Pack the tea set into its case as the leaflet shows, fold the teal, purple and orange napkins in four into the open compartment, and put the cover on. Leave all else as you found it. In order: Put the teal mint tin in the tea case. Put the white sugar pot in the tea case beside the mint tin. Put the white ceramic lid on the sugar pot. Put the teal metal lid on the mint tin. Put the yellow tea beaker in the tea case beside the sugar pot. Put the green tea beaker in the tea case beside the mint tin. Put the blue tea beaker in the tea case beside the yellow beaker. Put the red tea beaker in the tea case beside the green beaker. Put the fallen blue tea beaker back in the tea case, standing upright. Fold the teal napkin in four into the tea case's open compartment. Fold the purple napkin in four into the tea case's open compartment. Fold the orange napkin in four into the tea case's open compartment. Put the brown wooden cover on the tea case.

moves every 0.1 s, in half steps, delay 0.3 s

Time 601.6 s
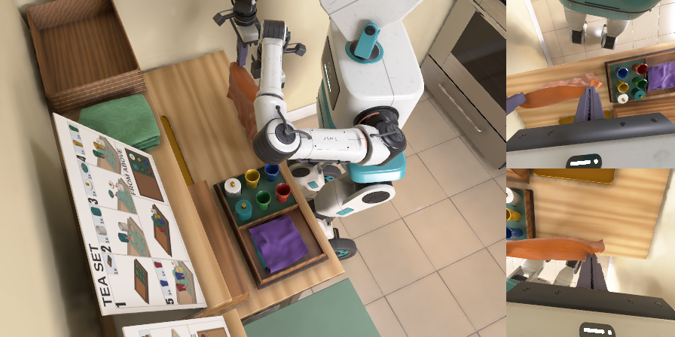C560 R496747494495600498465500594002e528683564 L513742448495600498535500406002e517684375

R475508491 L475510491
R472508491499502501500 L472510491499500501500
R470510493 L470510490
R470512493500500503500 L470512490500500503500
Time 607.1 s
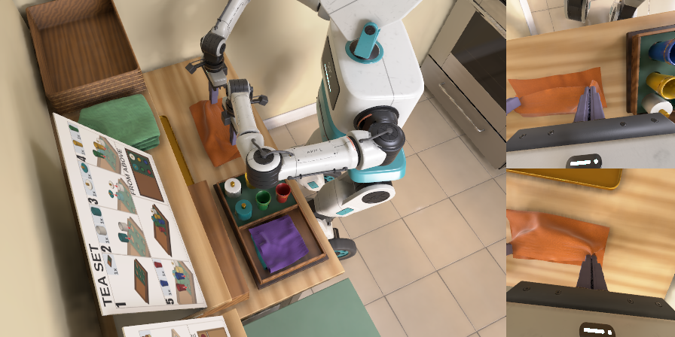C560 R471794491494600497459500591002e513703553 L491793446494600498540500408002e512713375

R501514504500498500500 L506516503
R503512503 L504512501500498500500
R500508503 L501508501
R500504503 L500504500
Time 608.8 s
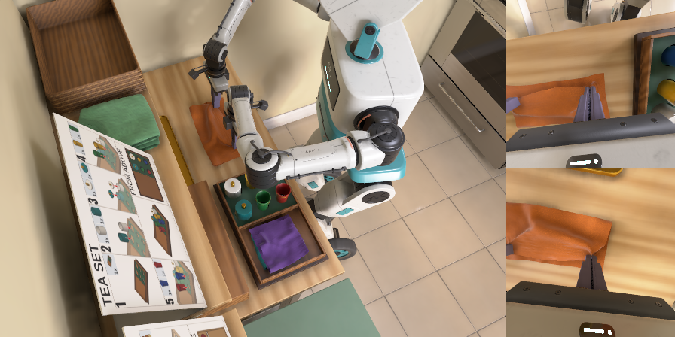C560 R472802493495600498461500592002e513706553 L492802447495600498540500408002e511717377

R501508496 L499508504
R501508496 L499508504
R501506499 L499506501
R501504499 L499504501
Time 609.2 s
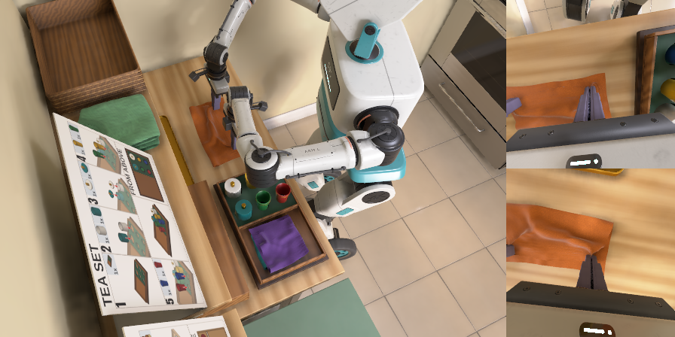C560 R472804492494600498461500592002e513707553 L491804448495600497539499408002e511718378

hold
hold
hold
R500502500
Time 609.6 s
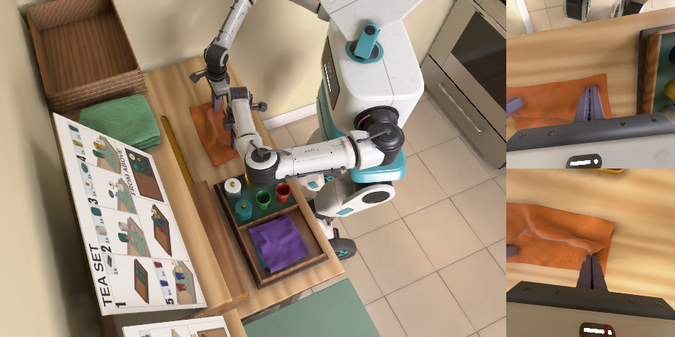C560 R472805491494600498461500592002e512708552 L491805448495600497539500408002e511719379

R500504500 L500502500
R500504500 L500504500
R500504500 L500506500
R500506500 L500506500
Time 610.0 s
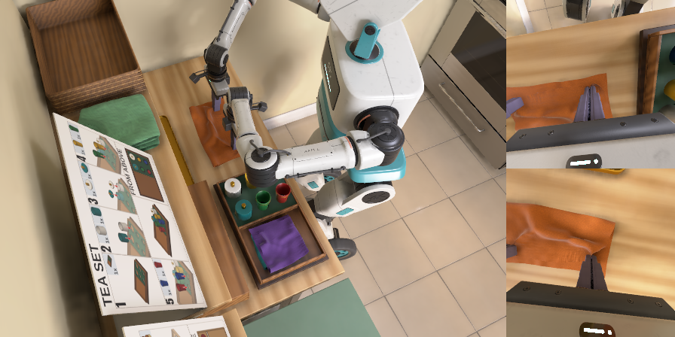C560 R472805491494600498461500592002e512708552 L491805448495600497539500408002e511719379

R500506500
hold
hold
R500508503500500500510 L501504499499500501510
R499508504499500501506 L501504496499500501506
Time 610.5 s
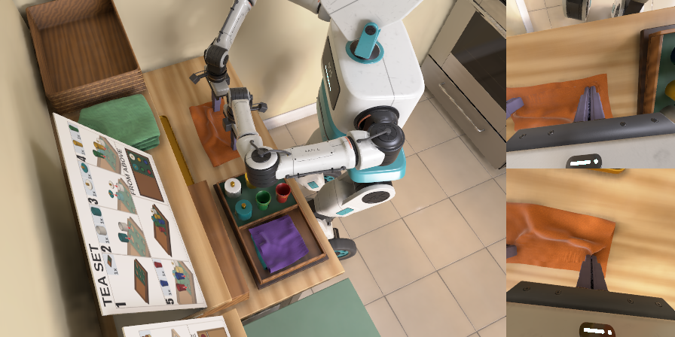C560 R472806491494600498461499592002e512708552 L491806448494600497539500408002e511719379

R499506504500500500508 L501504496500500500508
R499506507 L501504496
R497506508 L503504494
R497506508 L503504492
R497506508500500500507 L503504492500500500507
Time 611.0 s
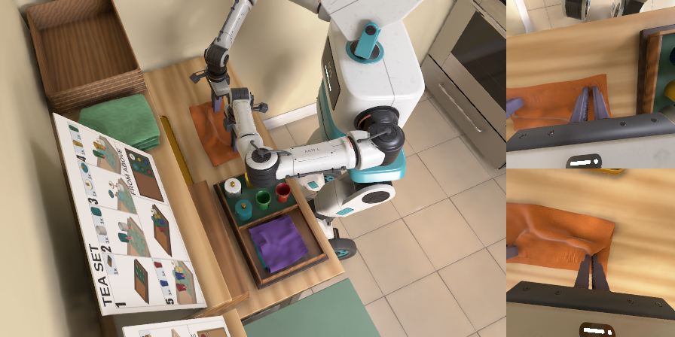C560 R472805492493600498461500592011e512708552 L491805448494600497539500408012e511719379

R497504508 L501504493
R497506508500500500504 L503504494499500499503
R497506508 L503504494
R497504508501500501504 L503504492500500500504
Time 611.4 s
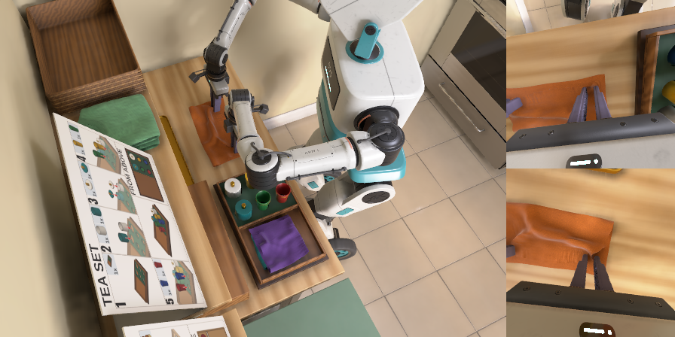C560 R472805493494600498461500592016e513708553 L492805447494600498539500408017e512719377

R497506508 L503504492
R497506508500500500504 L503504492499500499504
R496506510
R496504510500500500504 L501504493499500501504
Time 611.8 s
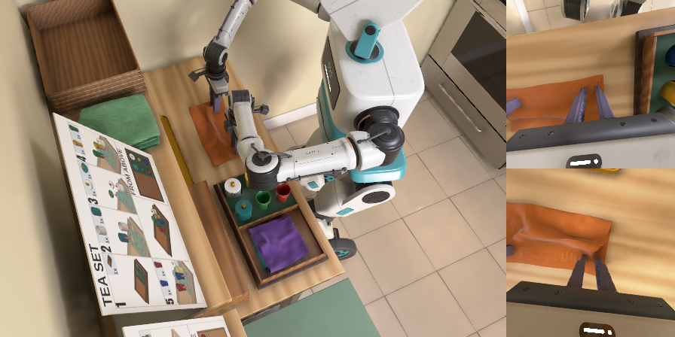C560 R471805494493600497461500592023e513708554 L492805446494600498539500408023e512719376

R496506510 L503504492
R497506508
hold
L501504496
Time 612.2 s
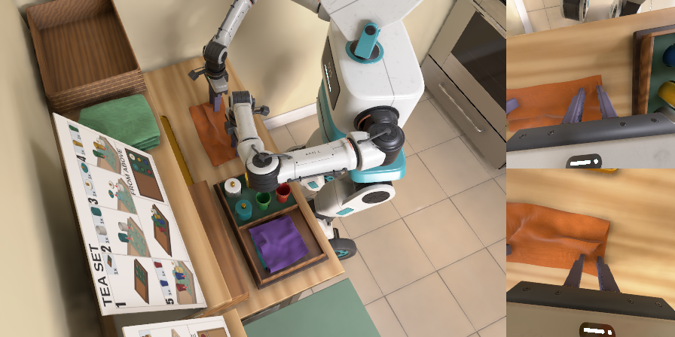C560 R471805495493600497460500592030e514709554 L493805445494600498539500408030e512719376

R499504504
hold
hold
R499502504
R499500504 L500502497
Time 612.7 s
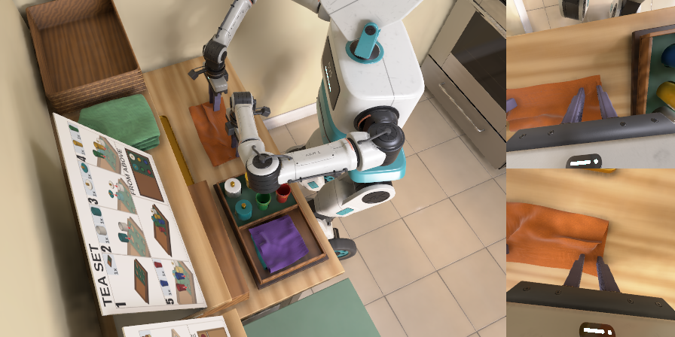C560 R471805495493600497460500592030e514709555 L493805444493600498539500408030e512719375

R499496501 L501496499
R499488499 L500490500
R500480497501498499500 L497482500
R499474499501496499500 L494476500500498497500
R496470499501494499500 L493472499
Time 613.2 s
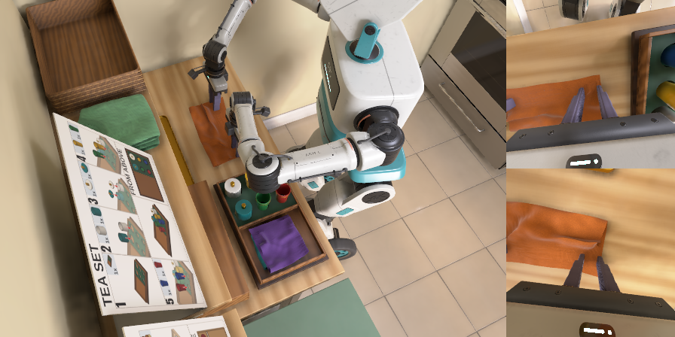C560 R471805496493600497460500592030e514708555 L493805444494600497539500408031e512719375

R493466499501492499500 L492470497
R492466500501490499500 L492470497
R493470501501492499500 L492474497501498499500
R496480501501494499500 L494482497
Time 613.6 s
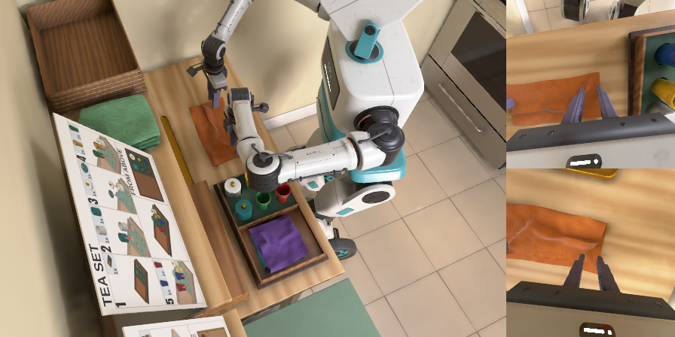C560 R470800495494600498458500591030e514706555 L492800444495600497540499408031e512716375

R497488500 L496490499
R499494499500498500500 L497494500
hold
L500500500
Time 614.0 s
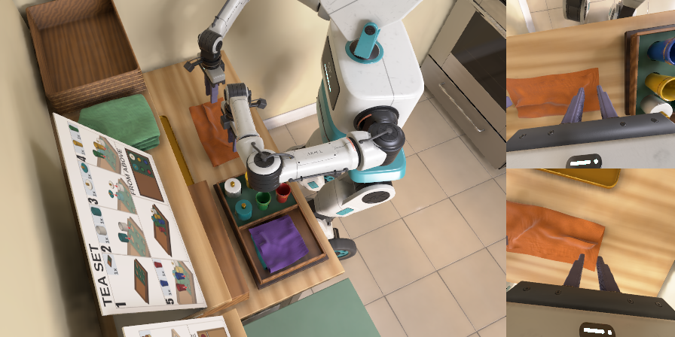C560 R469794496495600498453499588030e514704555 L490795443496600498541500409031e512714373

hold
R500502500500500500505 L500502500499500499505
R503502500499500501500 L497502500
R504502499497502503510 L492500500500500500510
R509502497496502507500 L482500498501500499500
